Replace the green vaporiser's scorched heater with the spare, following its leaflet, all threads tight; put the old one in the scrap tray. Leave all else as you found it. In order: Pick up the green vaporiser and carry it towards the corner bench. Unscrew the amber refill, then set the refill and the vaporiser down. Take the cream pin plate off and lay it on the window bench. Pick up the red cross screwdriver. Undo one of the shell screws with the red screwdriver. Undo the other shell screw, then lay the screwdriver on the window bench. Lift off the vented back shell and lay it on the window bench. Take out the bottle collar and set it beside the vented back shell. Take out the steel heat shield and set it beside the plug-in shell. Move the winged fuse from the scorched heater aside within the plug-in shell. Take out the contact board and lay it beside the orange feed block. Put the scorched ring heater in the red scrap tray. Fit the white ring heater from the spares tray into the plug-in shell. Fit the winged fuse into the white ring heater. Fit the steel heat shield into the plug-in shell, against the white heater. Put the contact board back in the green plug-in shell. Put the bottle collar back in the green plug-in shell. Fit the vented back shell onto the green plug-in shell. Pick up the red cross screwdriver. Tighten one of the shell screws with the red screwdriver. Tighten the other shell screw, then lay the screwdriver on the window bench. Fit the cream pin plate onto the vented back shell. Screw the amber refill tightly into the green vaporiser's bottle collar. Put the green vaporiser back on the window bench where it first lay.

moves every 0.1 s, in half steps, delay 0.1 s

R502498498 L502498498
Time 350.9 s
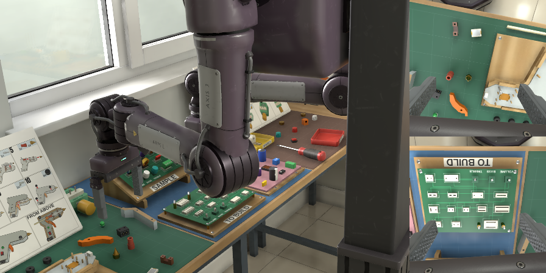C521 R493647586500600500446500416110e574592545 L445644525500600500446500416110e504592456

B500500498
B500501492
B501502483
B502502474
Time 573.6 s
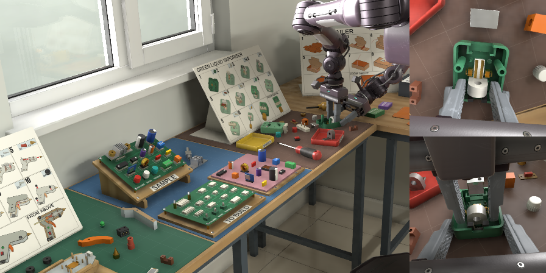C521 R611682746419545462458501591065e713588763 L610681745500600500458501591032e577574690

L500448498
L510460501498500506500
L518486505495500512500
L521506508495500514500
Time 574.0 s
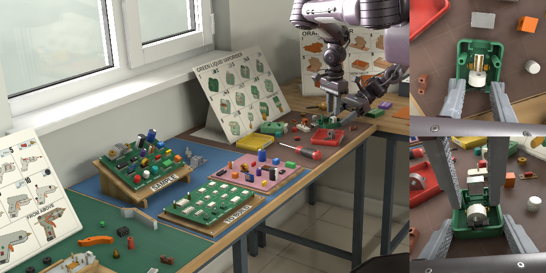C521 R611682746419545462458501591065e713588763 L611673746498600499458500591032e580570692

L518514505495500512500
L508516501
L500514498500500502500
L498508498
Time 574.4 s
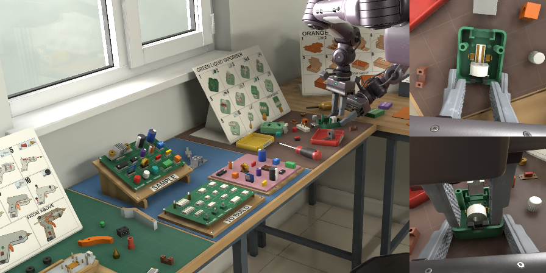C521 R611682746419544462458501591065e713588763 L614676747491599496457500591032e587572694

hold
hold
L500504498e510498505
L498510498
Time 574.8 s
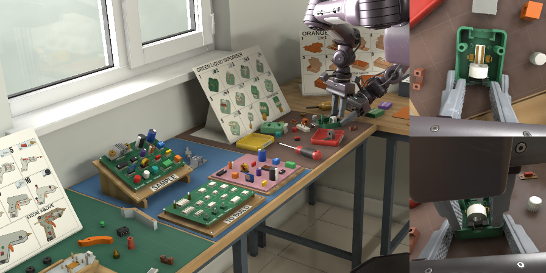C521 R611682746419545462458501591065e713588763 L614677747491599496458500591032e588572695

L500510498
L500508498
L500504498500502500500
hold
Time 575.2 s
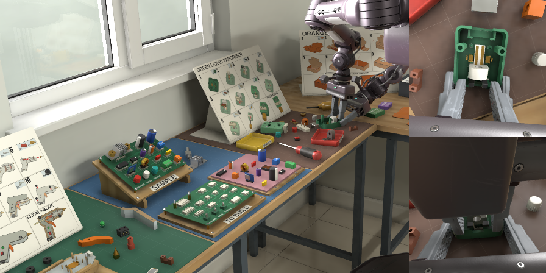C521 R611682746419545462458501591065e713588763 L614679748491599496458500591032e589573695

L500498498500500500500
L498498498500500500468
hold
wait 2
L500498496
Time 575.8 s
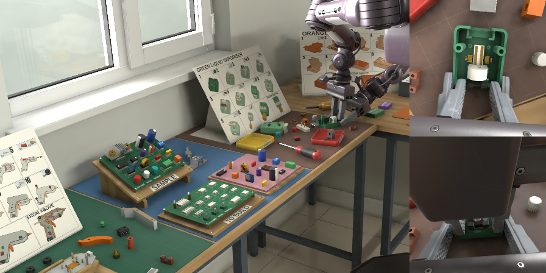C521 R611682746419545462458501591065e713588763 L614680748490599495458500591030e589573695

hold
L500496498
L502480498
L504464498
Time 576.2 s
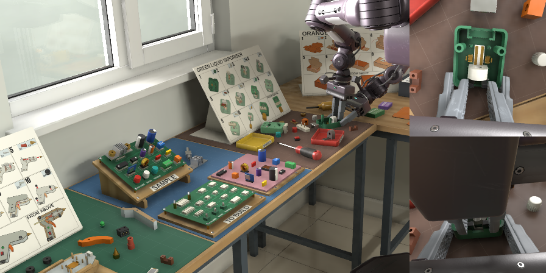C521 R611682746419545462458501591065e713588763 L614679748490599495458500591025e589572695

L504458500
L502460498
L500474498
hold
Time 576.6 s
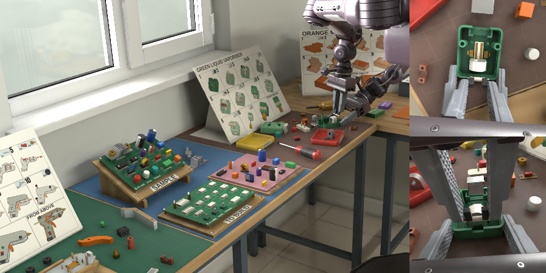C521 R611682746419545462458501591065e713588763 L615670748490599496458500591025e587568695

hold
hold
L491492491502500496500
L479486486505500490500
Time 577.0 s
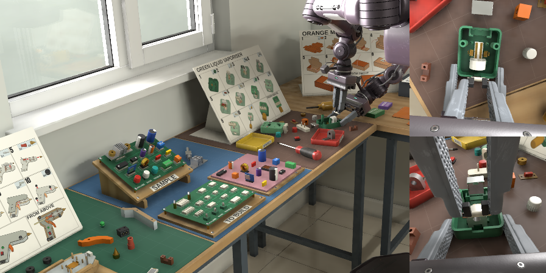C521 R611682746419544462458501591065e713588763 L614670748491600496458500591025e585568694

L465494481507500484500
L459506479509500481500
L471522484507500486500
L489532491502500494500
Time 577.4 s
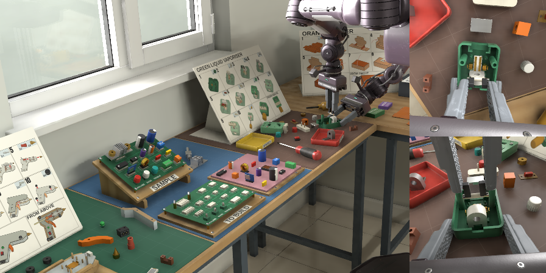C521 R611682746419545462458501591065e713588763 L607671744503600502458500591025e571568686

L498532496
L500524498
L500510498
L500502496
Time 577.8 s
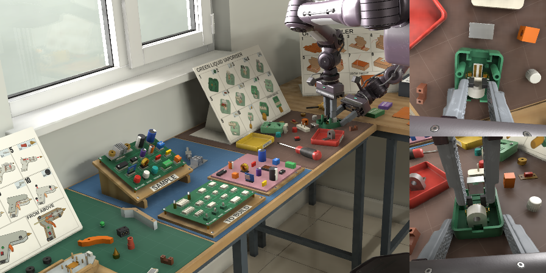C521 R611682746419544462458501591065e713588763 L607676744503600502458500591025e571571686

hold
hold
L500500498
L500502498
L500504496
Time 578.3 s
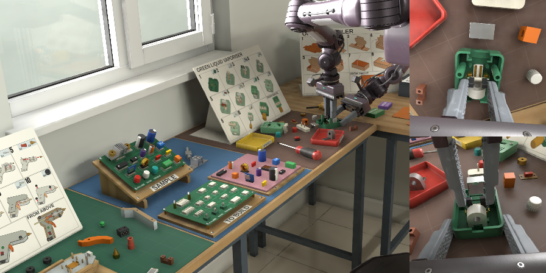C521 R611682746419545462458501591065e713588763 L607677744503600502458500591025e571572686

L498506496
L498506498
L500506498
hold
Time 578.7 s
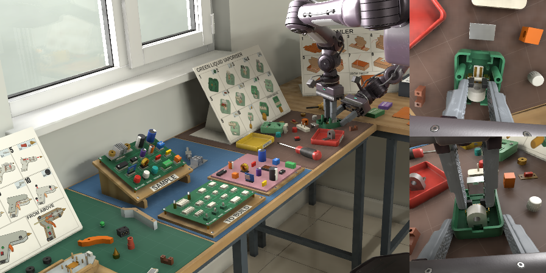C521 R611682746419545462458501591065e713588763 L607678744503600502458500591025e572572687

hold
L500508496
L500510496
L500514496
L500514498
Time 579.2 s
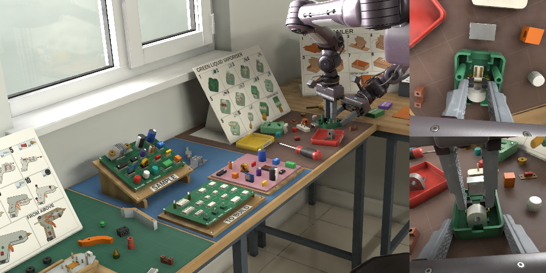C521 R611682746419545462458501591065e713588763 L607678744503600501458500591025e572573687

hold
hold
L498510498
L498504498
L498500498
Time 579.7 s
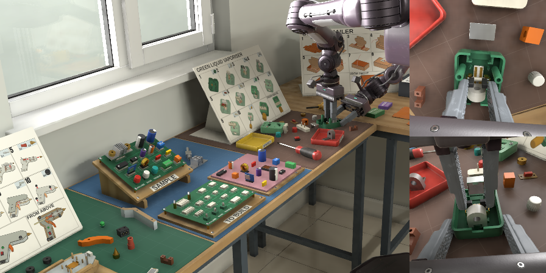C521 R611682746419545462458501591065e713588763 L607678744504600501458500591025e572573687

L500494498
Le504492502
hold
hold
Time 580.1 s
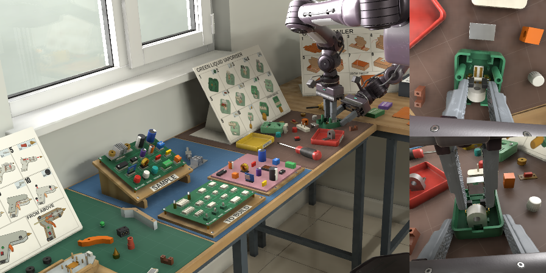C521 R611682746419544462458501591065e713588763 L607678744503600501458500591025e572572687

hold
L500498498
L500500498500500500510
L500500498500500500506
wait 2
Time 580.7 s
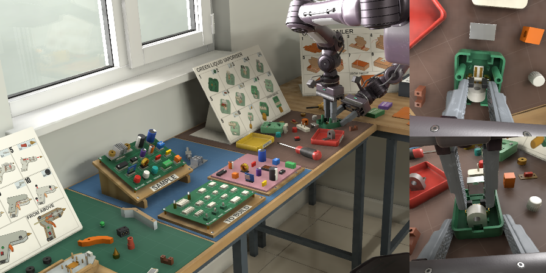C521 R611682746419544462458501591065e713588763 L607678744504600501458501591026e572572687

hold
L498500496
L498496496
L498480498
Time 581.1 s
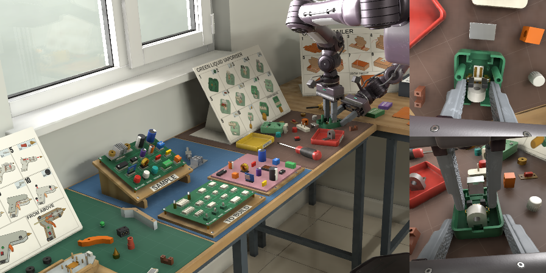C521 R611682746419545462458501591065e713588763 L607678744503600501458500591031e572572687

L496462496502500500513
L485460489
L469470482498500502500
L452484474498498504500
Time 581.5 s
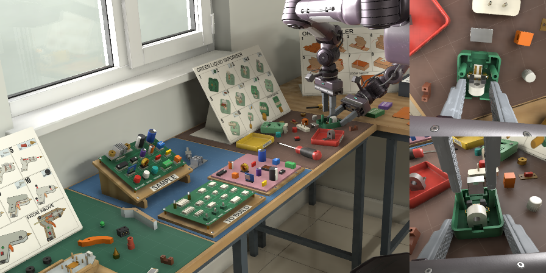C521 R611682746419545462458501591065e713588763 L603671742503600501458500591041e568567684

L440498469498498504500
L444512472498498502500
L459524479500498502500
L477532486e498510498
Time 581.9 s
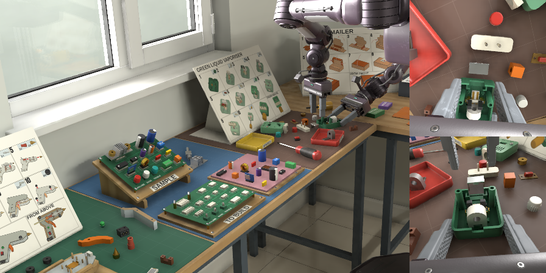C521 R611682746419545462458501591065e713588763 L592673737501600500457500590044e561567679

L490530493
L498516498
hold
hold
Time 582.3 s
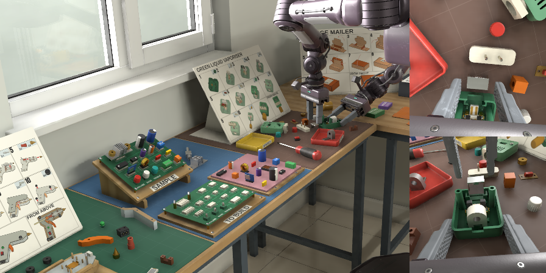C521 R611682746419545462458501591065e713588763 L591677736500600500457500590044e562569679

hold
L500512498
L502524500498500500500
L500522500
L500516498
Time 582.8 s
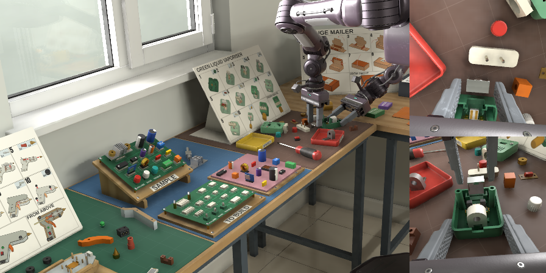C521 R611682746419544462457501591065e713588763 L591681737500600499457501590044e564571681

L500510496
hold
hold
L500498498502502500460
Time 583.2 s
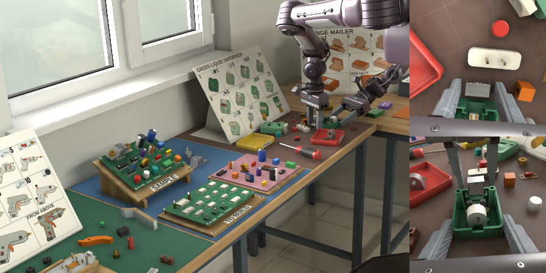C521 R611682746419545462457501591065e713588763 L591683736500600499457501590044e564572681

L500498498502500500460
L498498498500500500460
hold
L500498498500500500470
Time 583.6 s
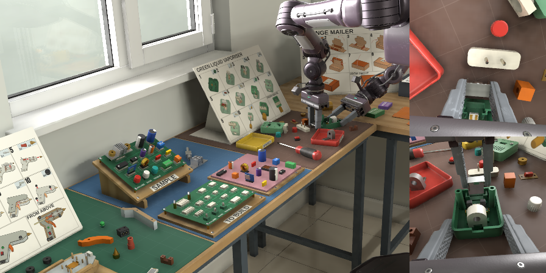C521 R611682746419545462457501591065e713588763 L591683737500600500457500590030e564572681

hold
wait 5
L500478498
L500458498
L502446498
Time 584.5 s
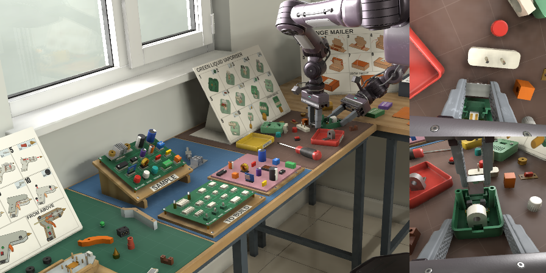C521 R611682746419544462457501591065e713588763 L591681737500600500457500590030e563571680

L512444503
L539456515
L566472527
L576488532e559500547
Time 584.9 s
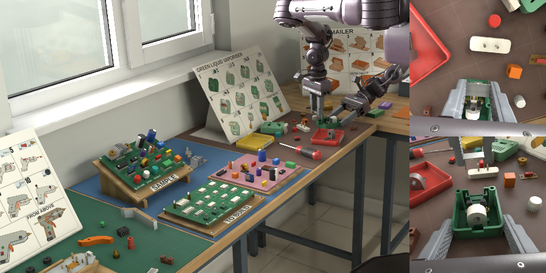C521 R611682746419545462458501591065e713588763 L597669739500600500457500590030e566566683

L568502527500502500500
L543522517
L520538505
L506536500
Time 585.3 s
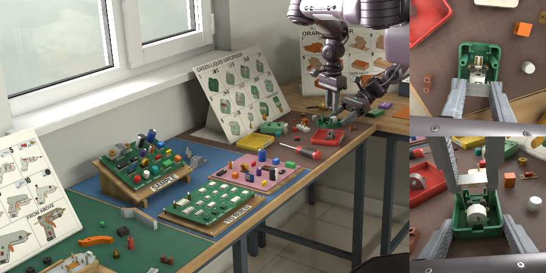C521 R611682746419544462457501591065e713588763 L609672745500600499458501591030e575569689

L500526498
L500514498
hold
hold
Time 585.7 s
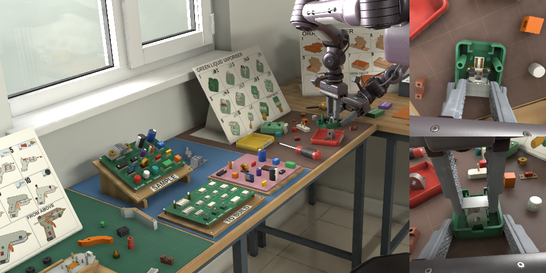C521 R611682746419545462458501591065e713588763 L610677745500600500458501591030e577572689

L498498498
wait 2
L500500498
L500502498
L500506496
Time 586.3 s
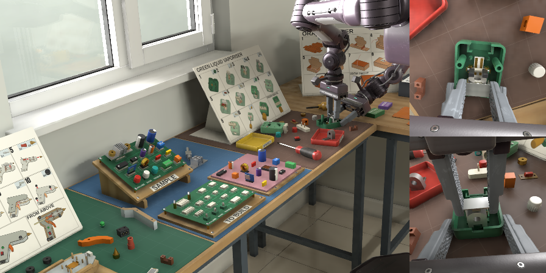C521 R611682746419545462458501591065e713588763 L610677745500600500458500591030e577572690

L500508496
L500506498
hold
hold
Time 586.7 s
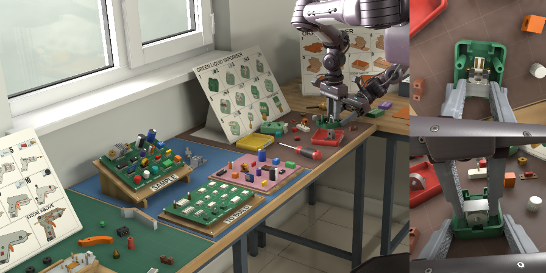C521 R611682746419544462458501591065e713588763 L610678745500600500458500591030e577572690

L498498496
L498492496
L500490498
hold
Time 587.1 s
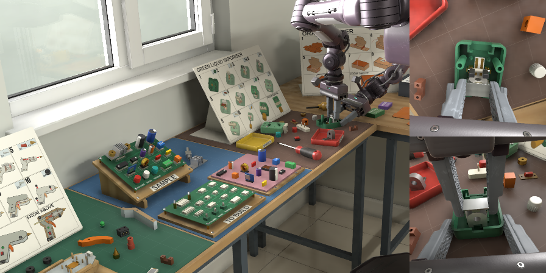C521 R611682746419545462458501591065e713588763 L610677745500600500458500591030e576572689

hold
hold
L500502498
L500506498
L500508498
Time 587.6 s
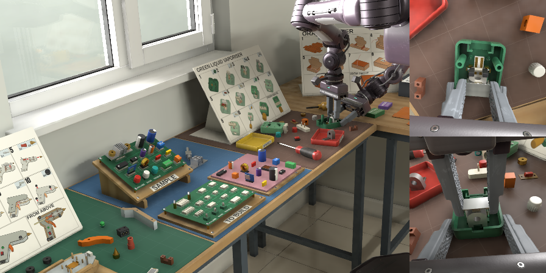C521 R611682746419545462458501591065e713588763 L610678745500600500458500591030e577572690

L500508496
L500504496
hold
hold
hold
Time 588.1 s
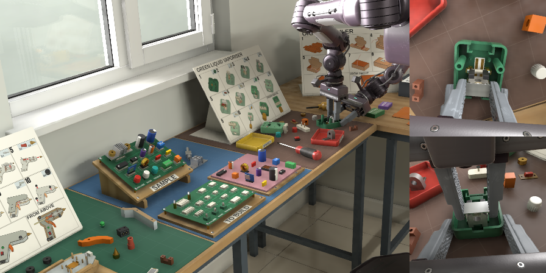C521 R611682746419545462458501591065e713588763 L610679745500600500458500591030e577573690

L500498498500500500510
L500498498500500500509
hold
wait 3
L498494496
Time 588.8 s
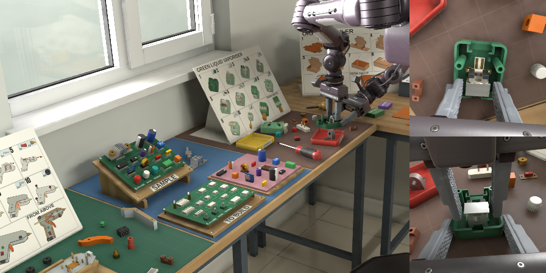C521 R611682746419545462458501591065e713588763 L610679745500600500458501591039e577573690

L498476496
L496458498500500500490
L484460505
L467470510
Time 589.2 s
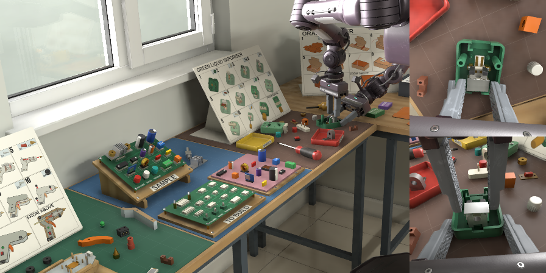C521 R611682746419545462458501591065e713588763 L609673746500600500458500591029e575569689

L443484518500498500500
L424496524
L416498530
L416498530
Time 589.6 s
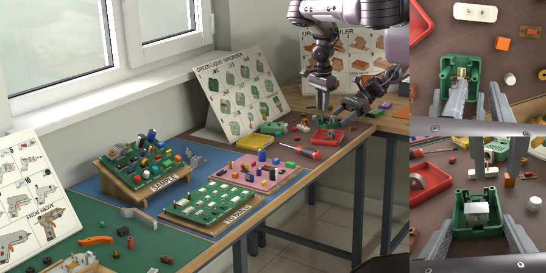C521 R611682746419545462458501591065e713588763 L595670751500600499457501590029e573568688

L422500524e515500511
L432504521
L446514518
L463530509502498502500
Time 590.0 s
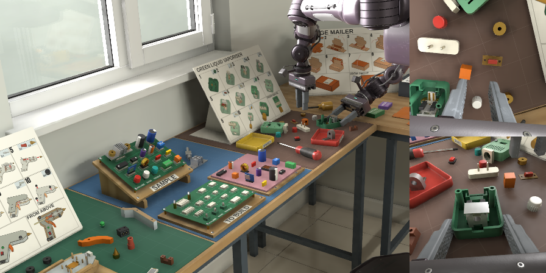C521 R611682746419545462458501591065e713588763 L579671757500600499457501590029e577569690

L482534505
L494530500
L498516496
L500504496
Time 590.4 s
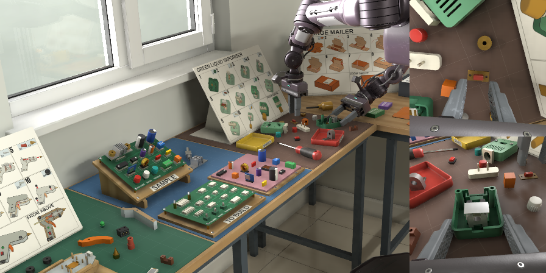C521 R611682746419545462458501591065e713588763 L575678758500600500456500590029e581574691

hold
hold
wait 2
L500498494
L499496492
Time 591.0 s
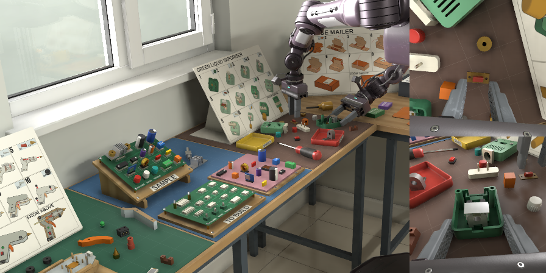C521 R611682746419545462458501591065e713588763 L575679758499600500456500590029e580574691

L498496494
hold
hold
hold
L500510496
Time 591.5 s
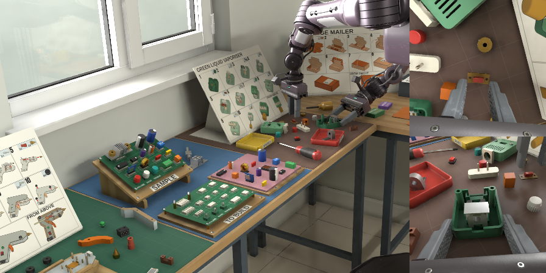C521 R611682746419545462458501591065e713588763 L575678758499600500456500590029e580574691

L500522498500502498500
L502522498
L500516496
hold
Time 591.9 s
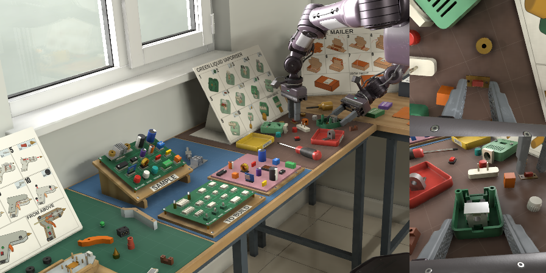C521 R611682746419545462458501591065e713588763 L575683759500600500457500590029e584579692

L500502494
hold
L500498494500500500471
hold
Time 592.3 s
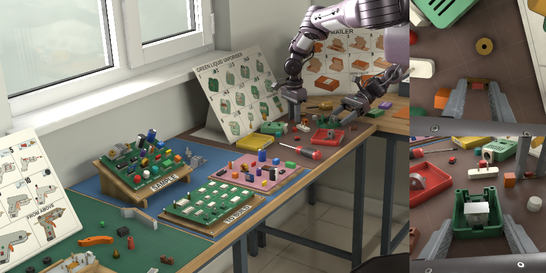C521 R611682746419545462458501591065e713588763 L575684758500600500457500590029e585579692

hold
hold
hold
hold
hold
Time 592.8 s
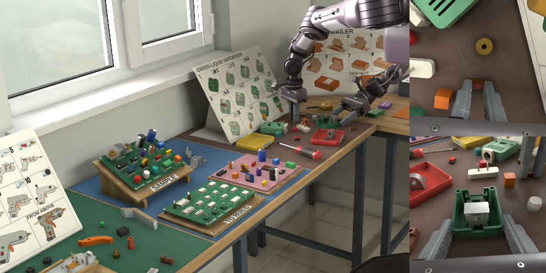C521 R611682746419545462458501591065e713588763 L575684758500600500457500590015e585579692

hold
L500478494
L500456494
L501444492
L511446489
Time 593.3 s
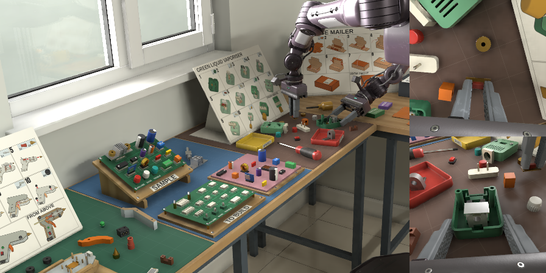C521 R611682746419545462458501591065e713588763 L575678758500600500457500590015e581575691

L536456475
L561470458
L574484451e471480482
L576494452
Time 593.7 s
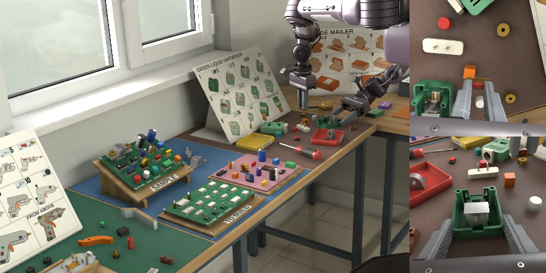C521 R611682746419545462458501591065e713588763 L587669751500600500457500590015e570566686

L570498455
L561500460
L546510469
L534518478
